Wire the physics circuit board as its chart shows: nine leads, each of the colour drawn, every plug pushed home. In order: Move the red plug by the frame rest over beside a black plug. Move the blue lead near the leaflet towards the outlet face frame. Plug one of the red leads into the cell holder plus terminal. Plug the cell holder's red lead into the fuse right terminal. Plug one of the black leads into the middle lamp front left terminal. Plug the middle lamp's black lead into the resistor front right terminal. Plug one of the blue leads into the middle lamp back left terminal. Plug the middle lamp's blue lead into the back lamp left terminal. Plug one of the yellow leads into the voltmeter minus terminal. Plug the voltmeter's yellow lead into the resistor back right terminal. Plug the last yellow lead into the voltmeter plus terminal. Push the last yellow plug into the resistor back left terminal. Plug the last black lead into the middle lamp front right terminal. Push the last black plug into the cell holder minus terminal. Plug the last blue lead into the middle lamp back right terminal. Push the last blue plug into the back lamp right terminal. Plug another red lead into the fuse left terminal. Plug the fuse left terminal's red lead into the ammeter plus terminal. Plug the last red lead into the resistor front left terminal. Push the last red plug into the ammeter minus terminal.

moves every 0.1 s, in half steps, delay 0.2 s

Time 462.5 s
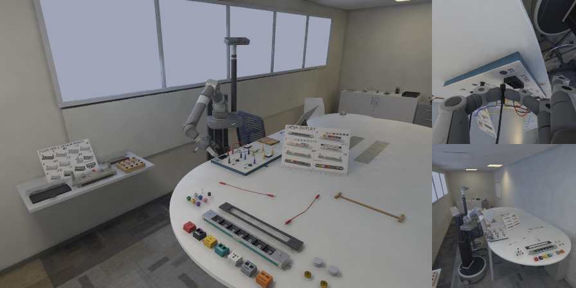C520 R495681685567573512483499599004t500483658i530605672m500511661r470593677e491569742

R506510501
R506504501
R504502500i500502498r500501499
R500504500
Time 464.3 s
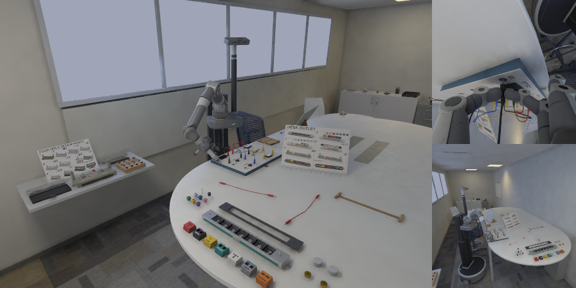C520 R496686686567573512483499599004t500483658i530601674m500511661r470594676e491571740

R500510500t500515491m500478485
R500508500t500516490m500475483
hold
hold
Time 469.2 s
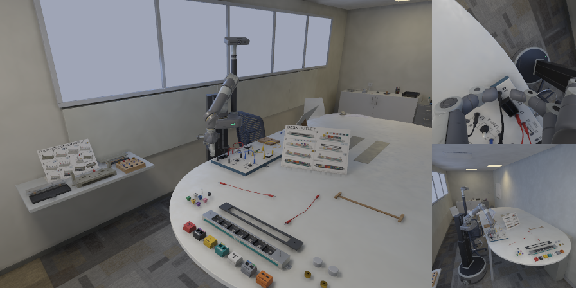C520 R486676684498599515483485597021t500477658i530625657m500521660r470620661e526560750

R531380535502486496500r500503497
R557406561505480492500r500506495
R577442581505476492500
R590474590507472493500
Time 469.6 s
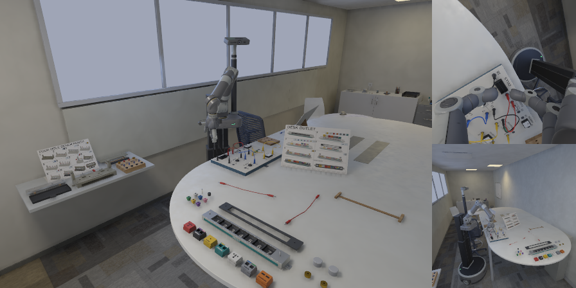C520 R491651689499599515476485596020t500477658i530625657m500521660r470618663e525548762

R594494595507470491500
R592500595507468489500
R588502592507466487500
R588502590505466486500
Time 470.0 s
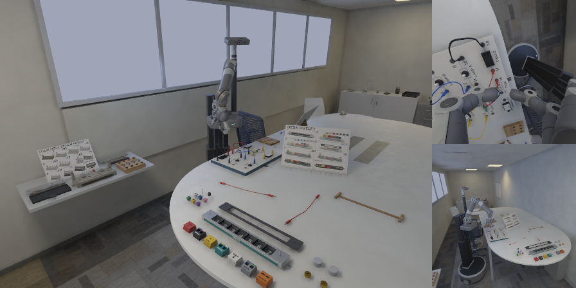C520 R510645709502598518455485588020t500477658i530625657m500521660r470624657e526535783

R588500590505464486500
R586500590505462484500
R585500588503462484500
R583502586504462482500
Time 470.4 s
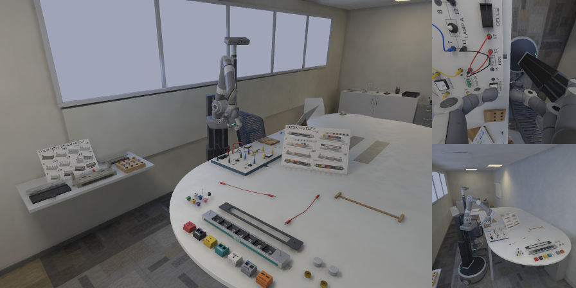C520 R530645729506597522432488572020t500477658i530625657m500521660r470624657e520529798

R583502584504460482500
R581500584502460482500
R579500581502460480500
R579500581502460480500
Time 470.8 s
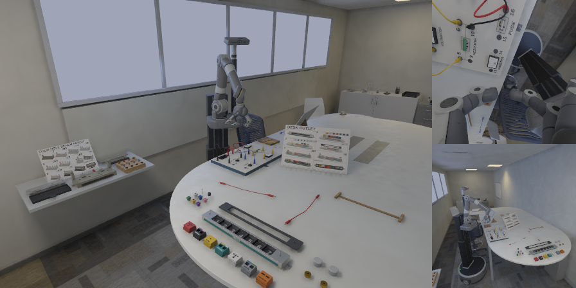C520 R549645748511596525412497548020t500477658i530625657m500521660r470624657e514526808

R577500579500460480500
R577500581500458478500
R577500581498458478500
R577500579498460478500
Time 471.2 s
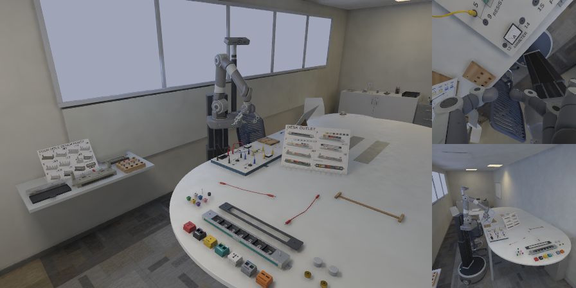C520 R566645767516594529402511518020t500477658i530625657m500521660r470624657e510525814

R577500577498460476500
R575500577496460476500
R575500577496460476500
R575500577496458476500
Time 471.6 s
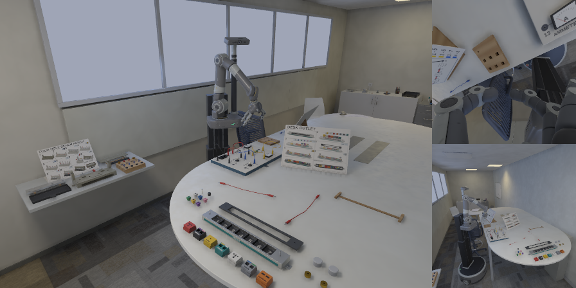C520 R582645782521592533404525489020t500477658i530625657m500521660r470624657e509525817

R575500577494460473500
R575500577494462473500
R575500577494460473500
R575500577494460473500
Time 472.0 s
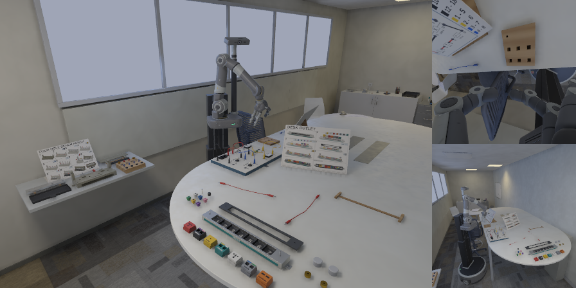C520 R601645802526589537421542456020t500477658i530625657m500521660r470624657e513525817

R577500577492462473500
R577500577493464471500
R575500577491464471500
R575500577491464471500
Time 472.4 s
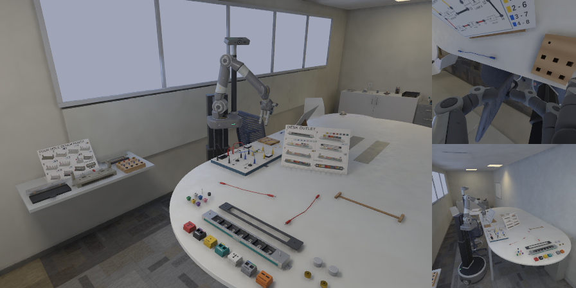C520 R618645820531586541447551432020t500477658i530625657m500521660r470624657e520526817

R577500577491464471500
R579500579491464471500
R579500579491466471500e553516509
R579500579489466471500
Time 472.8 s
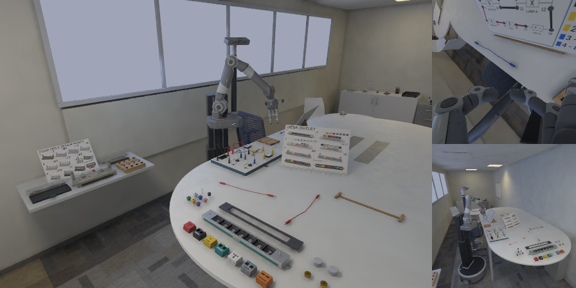C520 R632645835536583544476553419020t500477658i530625657m500521660r470624657e530528817

R579500581489468471500
R581500580489470471500
R581500582489470471500
R583500582489470471500
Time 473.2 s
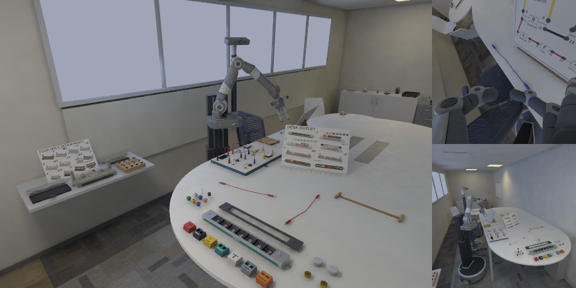C520 R652645856541578547514546412020t500477658i530625657m500521660r470624657e543532819

R585500584486470473500
R585502584486472473500
R587502588488474473500
R587500588488476473500
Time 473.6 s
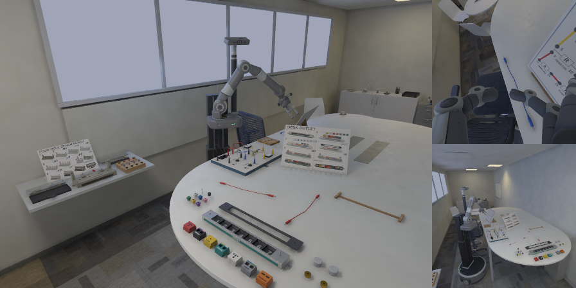C520 R671645874544575550544531415020t500477658i530625657m500521660r470624657e557539822

R589502588488476473500
R591508588488478473500
R589528586490480475500
R579554577490482477500
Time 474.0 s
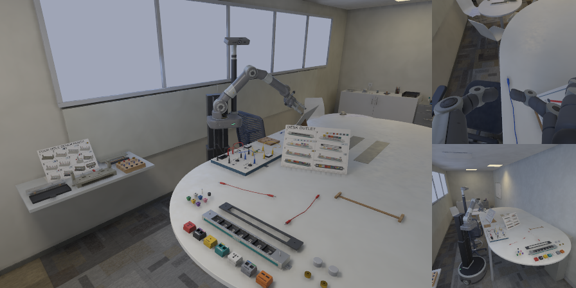C520 R690646894548571552564513424020t500477658i530625657m500521660r470624657e571551829

R554592551490484477500
R528620525492484479500
R512620505493488483500
R505604494497492488500
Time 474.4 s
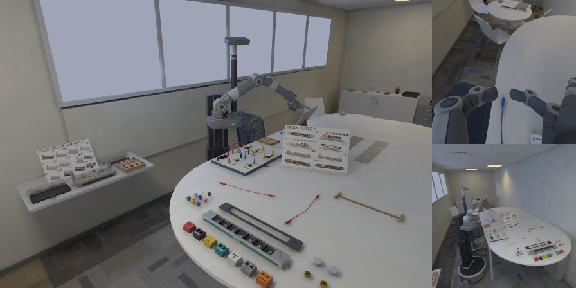C520 R704661909550568554576495435020t500477658i530625657m500521660r470624657e585569837

R500576496499496492500
R500546496
R498520498
R498508496
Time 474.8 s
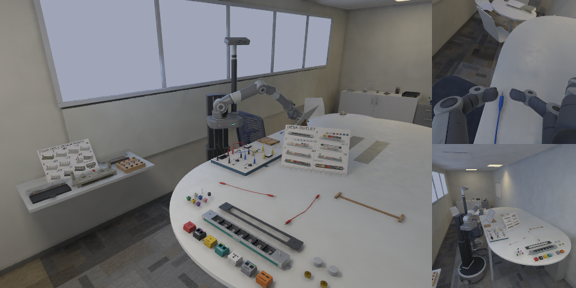C520 R705681910552565555579487440020t500477658i530625657m500521660r470624657e594584831

hold
hold
hold
hold
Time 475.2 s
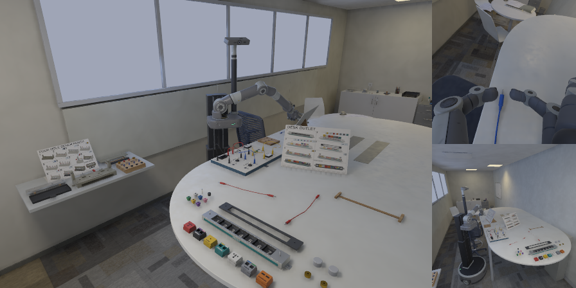C520 R705682909552565555579487440020t500477658i530625657m500521660r470624657e595586830

hold
R500500502
hold
hold
R498498500
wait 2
R498512496498504498500
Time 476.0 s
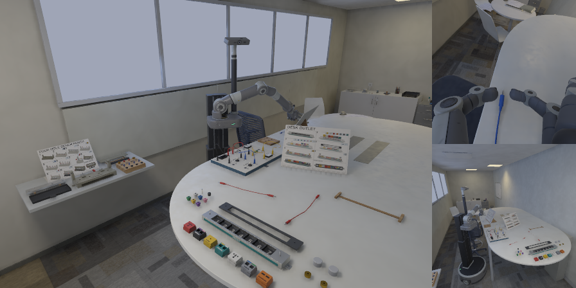C520 R705682910552565555579487440020t500477658i530625657m500521660r470624657e595586830

R499528492495510493500
R497538490491512489500
R497540490491512489500
R497540494495510491500
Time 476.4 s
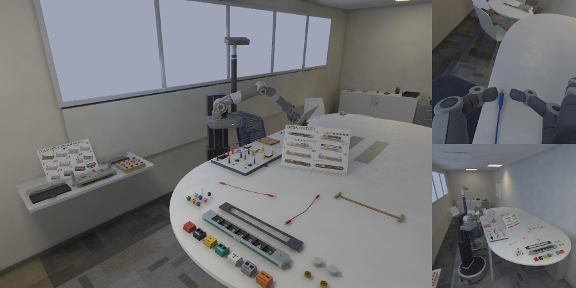C520 R705685909556565552576484437020t500477658i530625657m500521660r470624657e595587830

R498536496
R500526498
R500514498t500504500m500496500
R498506500t500505500m500495500
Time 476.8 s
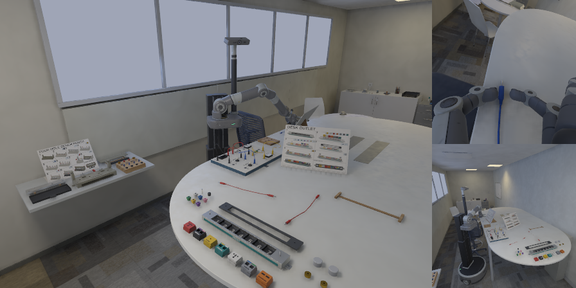C520 R705694907563564545571477433020t500477658i530625657m500521660r470624657e597591828

R498504500t500505500m500495500
R500504498t500504500m500495500
Rt500504500m500495500
R500504498498500500500m500495500
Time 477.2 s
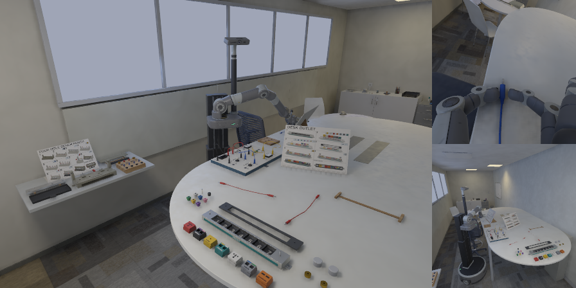C520 R705696907563563545571477433013t500480658i530625657m500517660r470624657e598593828

Rt500504500m500495500
Rt500504500m500495500
Rt500500499m500499499
Rt500505496i500498502m500490493r500498501
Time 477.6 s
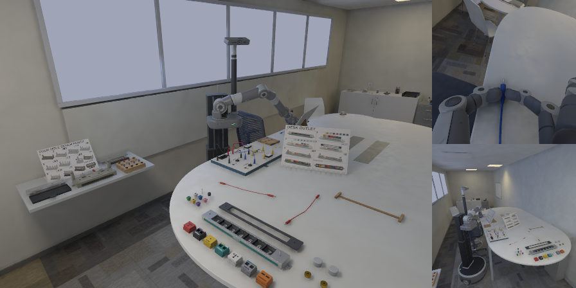C520 R705696907563564545571477433005t500483658i530625657m500512660r470624657e598593829

Rt500510493i500494505m500482487r500495504
R500502500t500515490i500491508m500476483r500492507
Ri500492507r500492506
R500500500t500516490i500492506r500492506
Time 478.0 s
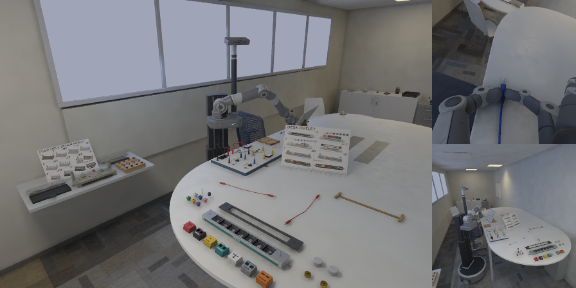C520 R705696907563564545571477433004t500484658i530623659m500511660r470622659e598593829

R500494500i500492506m500476484r500492506
R500486500i500493505r500492505
R498480500t500513492i500497502m500480488r500492505
R498484500t500510494i500497501m500485492r500492505
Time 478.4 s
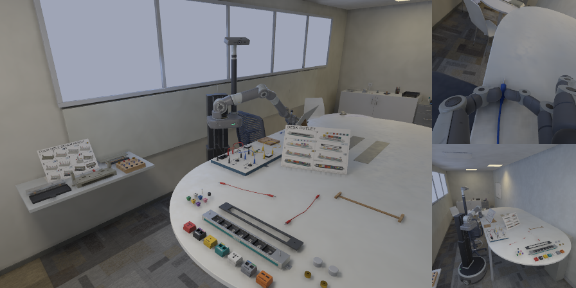C520 R705695907563564545571477433004t500484659i530611668m500511660r470613666e597592829

Rt500508495i500499500m500488493r500492505
Ri500502499r500492505
Rr500495503
hold
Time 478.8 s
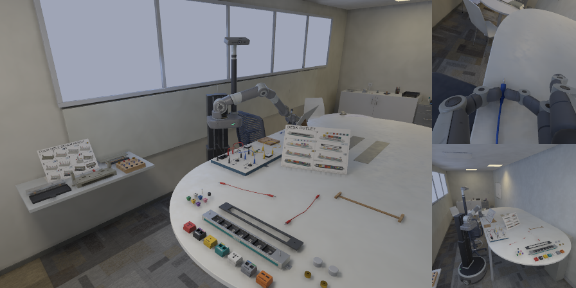C520 R705693907563564544571477433004t500483659i530602674m500510661r470604672e597590829

hold
R498492500
R498484498r500501499
R494470495
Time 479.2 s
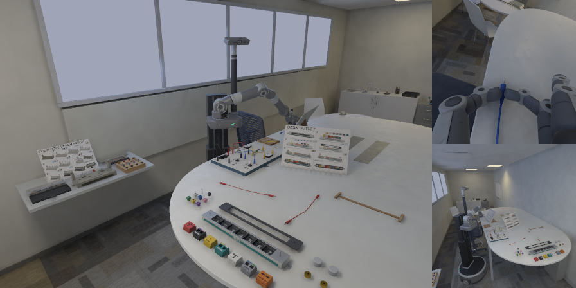C520 R705693907563564544571477433004t500483659i530605672m500510661r470599675e597590829

R489460493
R483448486500500502500m500488493r500498500
R478436482500500504500
R474424474497500506500t500510494m500486492r500497501
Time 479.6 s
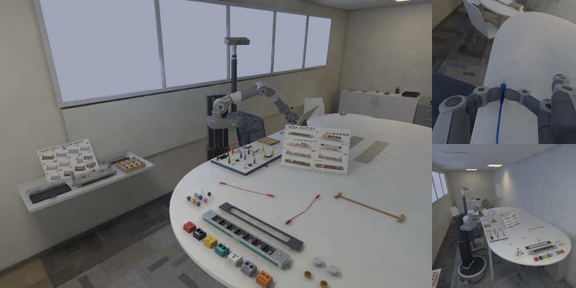C520 R704688906563564545571477433004t500483659i530606672m500510661r470599675e595585829

R469416469497502506500t500511493m500484490r500497501
R461404464495502508500t500513492m500481488
R456396456495502510500t500514491m500479486
R452388448495502512500t500516490m500477485e409406534
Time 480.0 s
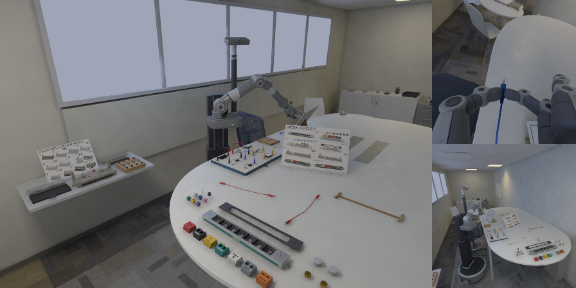C520 R698671901561566544571478433004t500484659i530606672m500510661r470596675e586568829

R447386439495502514500t500516489m500476483
R444386435495502516500
R442392429493502515500
R443398423492504517500
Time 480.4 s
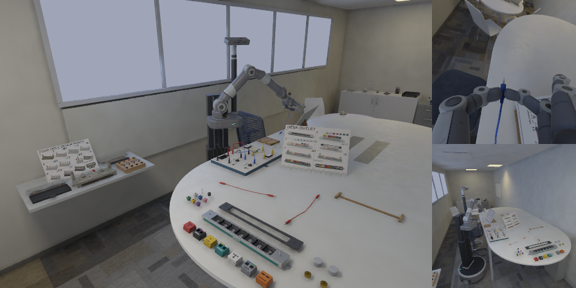C520 R687647889557571541571482432004t500484659i530606672m500511661r470595676e567547834

R441404418492504517500
R440410412490502517500
R436414408490502517500
R436420406492504517500
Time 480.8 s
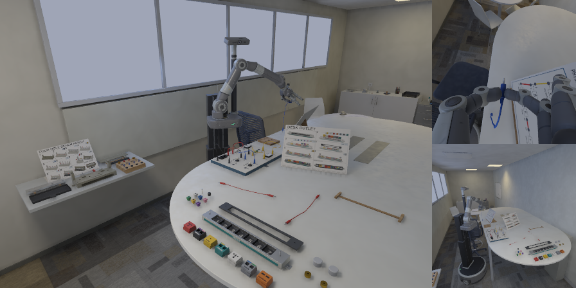C520 R674624872550579536571486431004t500484659i530606672m500511661r470595676e548535832

R434424402492504517500
R435428398490504517500
R433430398490504519500
R431436393490504519500
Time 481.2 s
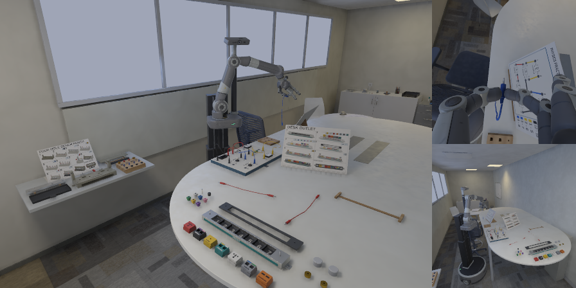C520 R659606851542586530570491430004t500484659i530606672m500511661r470595676e533529826

R431444391492502517500
R432450389492504517500
R430456387490504517500
R428462387490504517500
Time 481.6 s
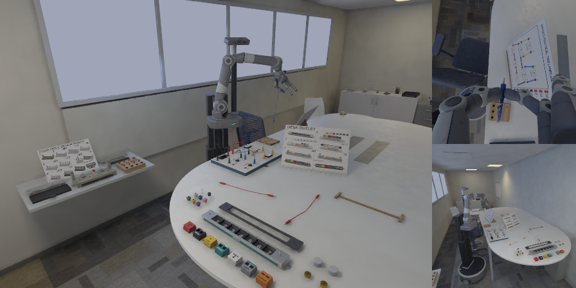C520 R644592828532592524569494428004t500484659i530606672m500511661r470595676e523526822

R428466387490504517500
R428474383490504517500
R428478381490504517500
R426484381490504517500
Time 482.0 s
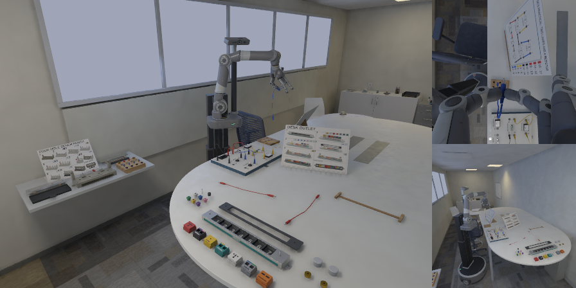C520 R629585806524596518567497426004t500484659i530606672m500511661r470595676e518525819

R426488381490504517500
R424492381490504517500
R424496381491504515500
R424496379491504515500
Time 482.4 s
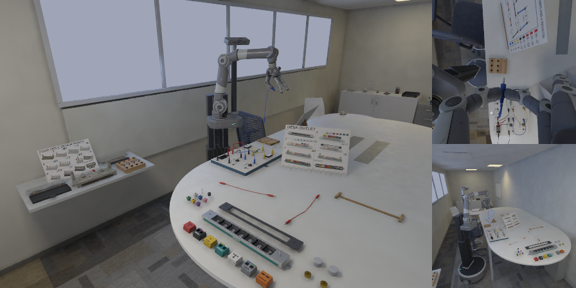C520 R611580777512599510565500424004t500484659i530606672m500511661r470595676e517525817

R422498379490506517500
R422498381489506515500e532506483
R420498382489504515500
R418498386489504515500
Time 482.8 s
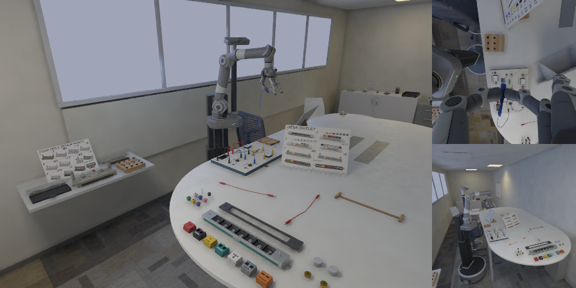C520 R593579750501600504562502421004t500484659i530606672m500511661r470595676e520526813

R416498382489506515500
R418500384489504515500
R418500386489504515500
R416500388489504513500
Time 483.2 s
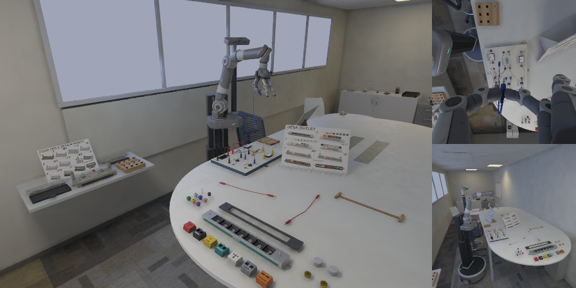C520 R575579724491600496558502419004t500484659i530606672m500511661r470595676e528528807

R416500388489504513500
R414502386487504515500
R414504388487504515500
R413510390487504513500m500476484
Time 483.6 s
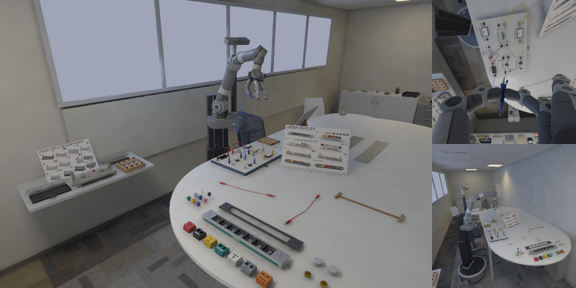C520 R556579699481598490556502417004t500484659i530606672m500511661r470595676e535533796

R413514392485504513500e512534435
R413520394485504513500
R415526396485504513500
R415532398485502513500
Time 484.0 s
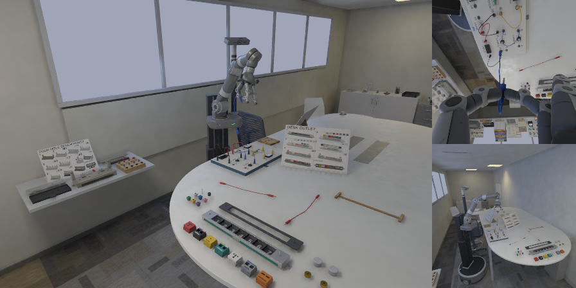C520 R536581674471594483552501415004t500484659i530606672m500511661r470595676e538541780

R417540400487502513500
R422554409487502513500
R429566415485502511500
R438572428487502511500
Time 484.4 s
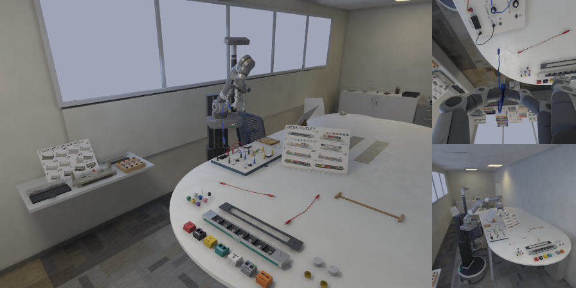C520 R517588652461589476550498413004t500484659i530606672m500511661r470595676e536551764

R447574439487502511500
R457574446489502509500
R464568455491500507500
R471562465491500505500
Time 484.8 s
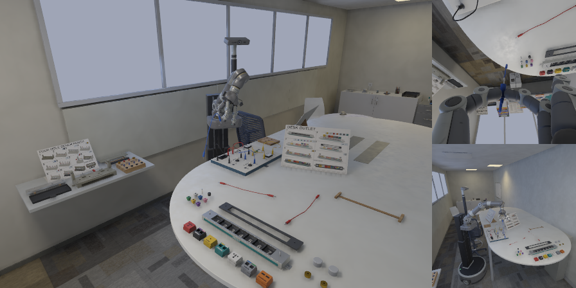C520 R502603635453583471548496412004t500484659i530606672m500511661r470595676e534559754

R478558474494500503500
R487550483496500504500
R495544490
R499532494498500502500t500515489m500479486
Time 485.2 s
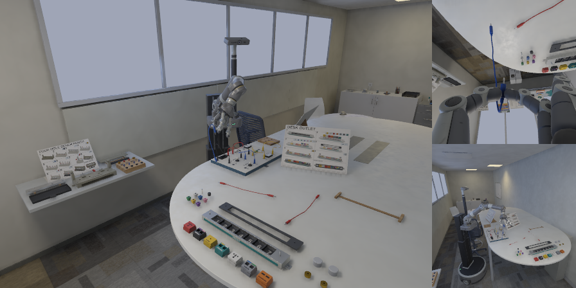C520 R495617627449580468547494412004t500484659i530606672m500511661r470595676e534565748

R498520498t500512492m500484491r500497501
Rt500509494i500500499m500489494r500496502
R500502500r500498501
Ri500502499r500501500
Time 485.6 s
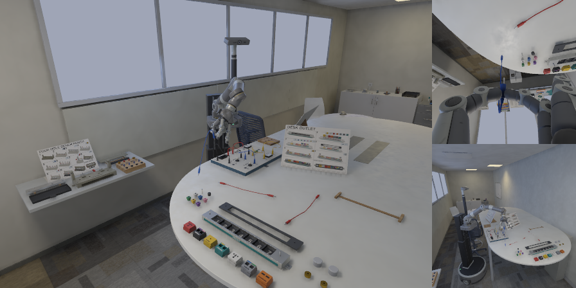C520 R494625626448578467546494412004t500484659i530606672m500511661r470594676e535567747

hold
hold
hold
hold
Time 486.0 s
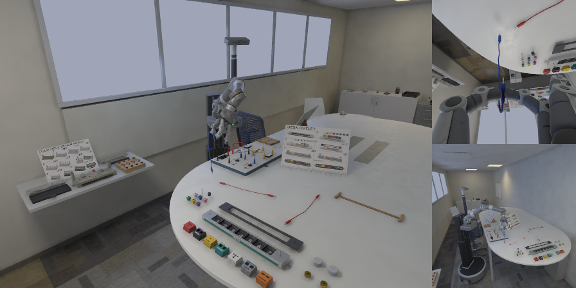C520 R494625626448578467547493412004t500484658i530603673m500511661r470593677e535567747

hold
hold
hold
hold
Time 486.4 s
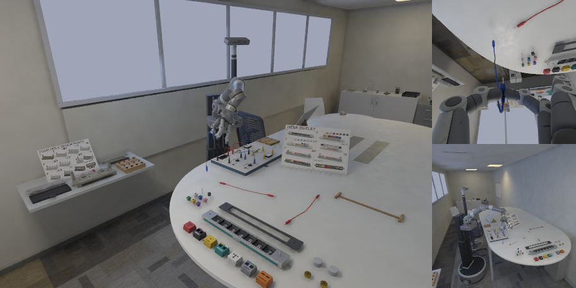C520 R494625626448578467547493412004t500484658i530606672m500511662r470593677e535567747

hold
hold
hold
hold
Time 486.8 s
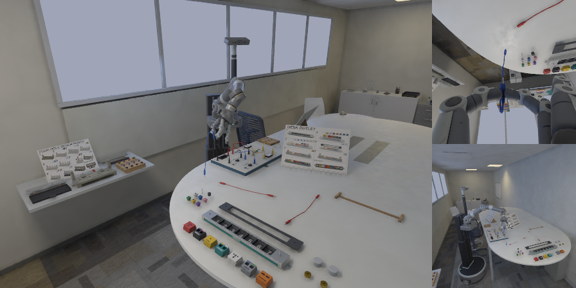C520 R494625626448578467547493412004t500484658i530606672m500511662r470593677e535567747

hold
hold
Rt500508495m500488492r500501500
hold
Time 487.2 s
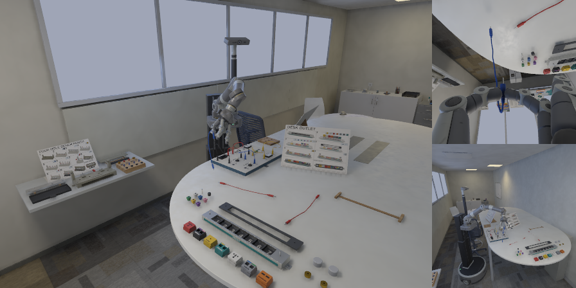C520 R494625626448578467547493412004t500484658i530606672m500511662r470593677e535567747

hold
hold
hold
hold
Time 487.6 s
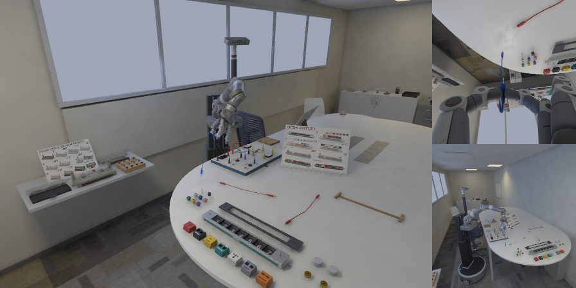C520 R494625626448578467547493412004t500484658i530606672m500511662r470595677e535567747

hold
hold
hold
hold
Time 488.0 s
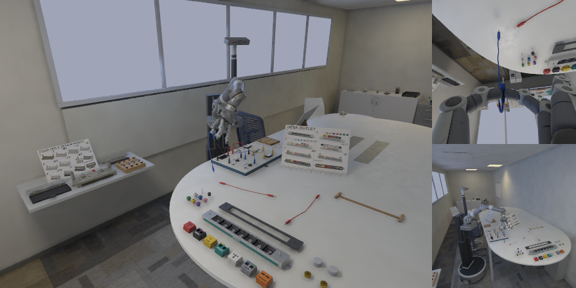C520 R494625626448578467547493412004t500484658i530606672m500511661r470595677e535567747

hold
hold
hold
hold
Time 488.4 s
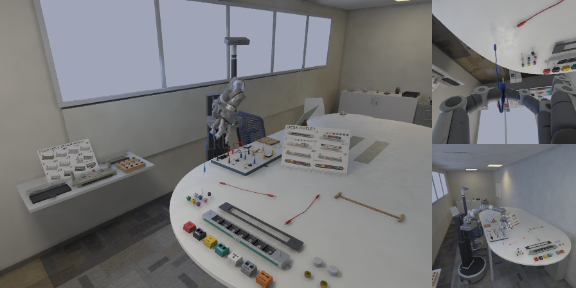C520 R494625626448578467547493412004t500484658i530606672m500511661r470595677e535567747

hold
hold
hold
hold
